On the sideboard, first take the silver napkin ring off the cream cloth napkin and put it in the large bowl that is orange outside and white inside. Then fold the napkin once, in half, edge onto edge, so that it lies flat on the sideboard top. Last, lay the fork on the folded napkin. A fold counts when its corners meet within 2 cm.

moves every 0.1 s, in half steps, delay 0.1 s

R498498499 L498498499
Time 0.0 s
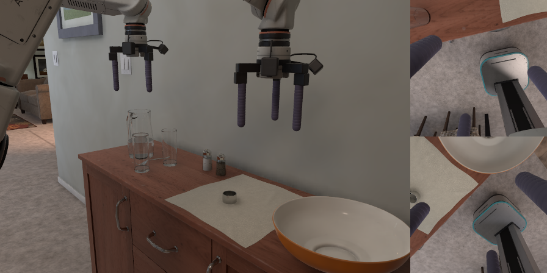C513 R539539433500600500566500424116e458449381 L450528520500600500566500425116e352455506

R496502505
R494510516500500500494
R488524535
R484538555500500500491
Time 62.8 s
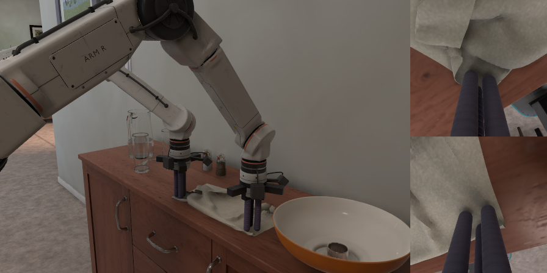C513 R533614456500600500592500460015e480481409 L482614508500600500520500402009e399496514

R502504494 L490502523
R502504494 L490502523
R502500494 L490502521
R501490496 L492502512
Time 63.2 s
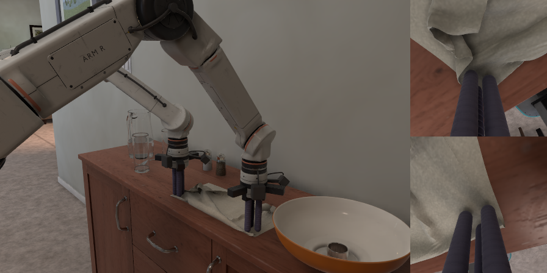C513 R534614455500600500592500460015e480481409 L481614513500600500520500402009e397497516

R499476502
R489464522
R479460546
R471472570
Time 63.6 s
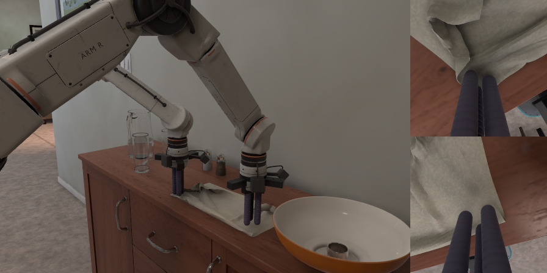C513 R532608460500600500592500460015e477478410 L481614513500600500520500402009e397497516

R465488583
R464500582
R470508572
R488526545
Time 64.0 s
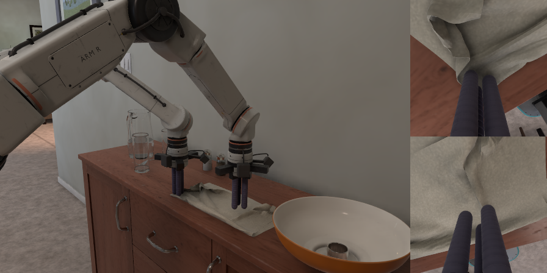C513 R525607478500600499592500460015e473483419 L480614514500600500520500402009e397497516

R506540518
R530530499
R548508491
R554498489
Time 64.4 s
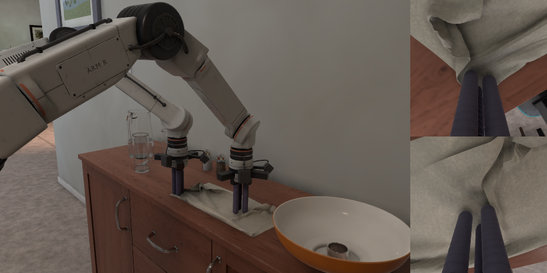C513 R530613480500600500592500460015e475490422 L480614514500600500520500402009e397497516

R556498487
R554500489
R556498490
R554498489
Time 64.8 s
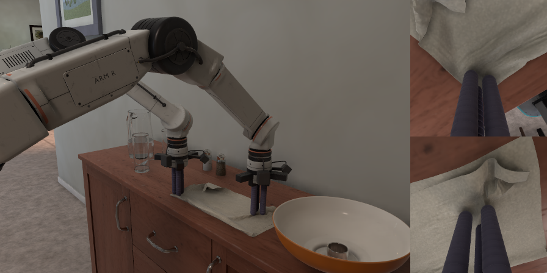C513 R542614478499600500592500460015e482496419 L480614514500600500520500402009e397497516

R554498489
R553498490
R554498489 L497498500
R554498489 L497488500
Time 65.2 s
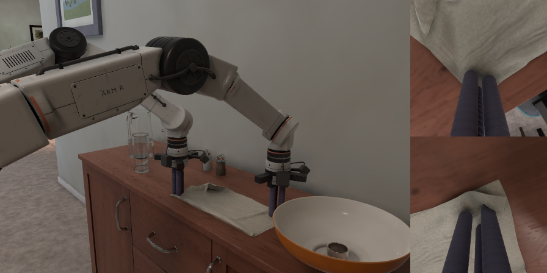C513 R556613475499600500592501460015e489508416 L480614514500600500520500402009e397497516

R552496492 L500474500500500500510
R537482497 L504456501
R516468503501500498514 L509448502500500500537
R485452508 L513454506
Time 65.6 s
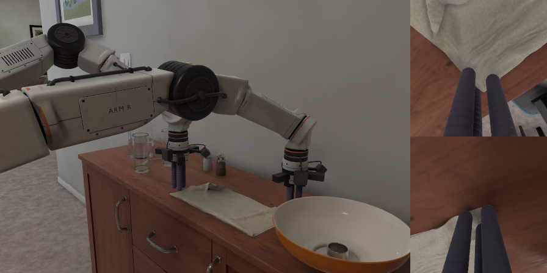C513 R565610475499600500592501460015e492516415 L482606514500600500520500402037e396493515

R457442510500500497540 L518466507500500500540e508512499
R441448504498500499540 L519474508500498500534
R433462498500502500528 L519478508500498500538
R443476496 L519480506
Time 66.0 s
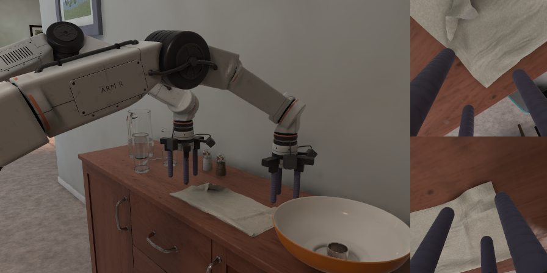C513 R554600476501600500591500459070e486497415 L486600516500600500521500402096e397493514

R460482495 L516482503
R477490496 L510488503
R489494498 L503494503
hold
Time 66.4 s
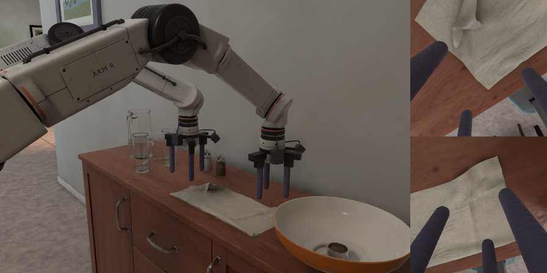C513 R549598475501600500591500459070e483491414 L489598517500600500521500402100e399494513

hold
hold
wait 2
L499498502
hold
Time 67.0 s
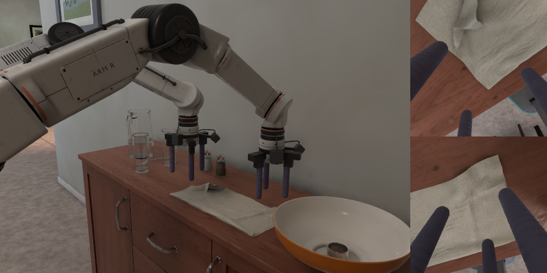C513 R549598476500600500591500459070e483491414 L489598517500600500521500402100e398494513

hold
R497498497500500500494 L498500496500500500488
R492500491 L506502490
R486504483500500500478 L518502482500500500466
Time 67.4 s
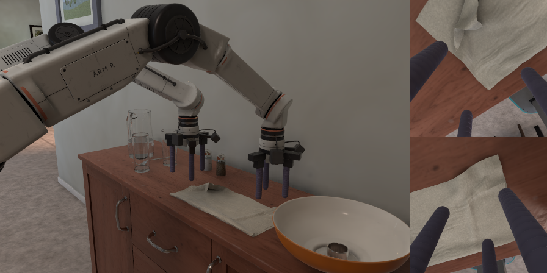C513 R548598475500600500591500459064e483490414 L490598516500600500521500402097e399494512

R472510468 L529504469
R460518455500500500476 L538508462501500498470
R450522444500498500500 L542510457
R446524440500498500484 L545508457498502499469
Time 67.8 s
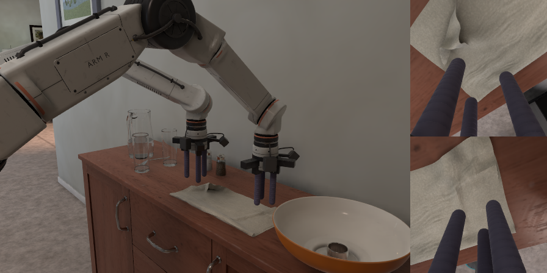C513 R542602467500600500591500459026e481484412 L497600510500600500520501402044e405496508

R455530451 L544512458e542544470
R469534465 L538516464501500498488e539544470
R484536481 L527530478
R494534495 L515540492
